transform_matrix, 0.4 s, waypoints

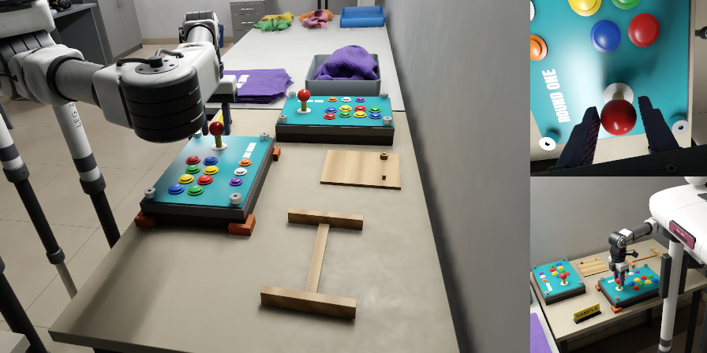R 464 239 101, 0 0 -100, -98 -22 0, 42. Base. Camera 881 -501 480, -32 79 -52, 94 34 -7
matrix: 0.221 -0.975 0.001 0.464 -0.975 -0.221 -0.002 0.239 0.002 -0.001 -1.000 0.101; gripper: 0.042
base: 0.000 0.000 0.000

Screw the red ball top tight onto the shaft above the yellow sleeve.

gripper: 0.000
